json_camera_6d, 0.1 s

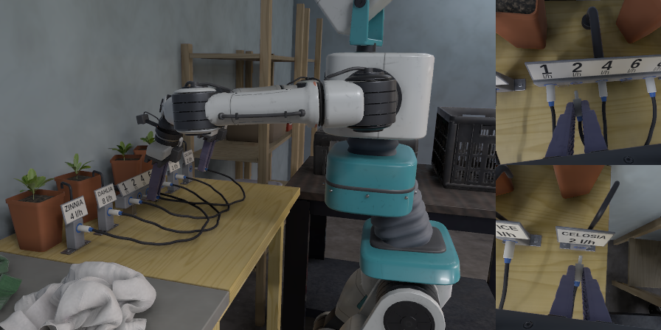R -159 6 1505, -28 89 36, 35 -26 90, 12. L -261 81 1181, -29 87 41, 25 -34 91, 12. Base. Camera 413, 1 -97 -23
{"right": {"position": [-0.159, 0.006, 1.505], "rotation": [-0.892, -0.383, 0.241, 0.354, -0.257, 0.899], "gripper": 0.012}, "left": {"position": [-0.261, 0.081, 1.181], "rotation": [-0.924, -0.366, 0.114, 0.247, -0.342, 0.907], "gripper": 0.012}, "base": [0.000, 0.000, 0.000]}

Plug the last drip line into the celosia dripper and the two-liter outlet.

{"right": {"position": [-0.163, 0.009, 1.506], "rotation": [-0.909, -0.371, 0.190, 0.299, -0.261, 0.918], "gripper": 0.000}, "left": {"position": [-0.265, 0.082, 1.184], "rotation": [-0.914, -0.376, 0.153, 0.291, -0.343, 0.893], "gripper": 0.000}, "base": [0.000, 0.000, 0.000]}
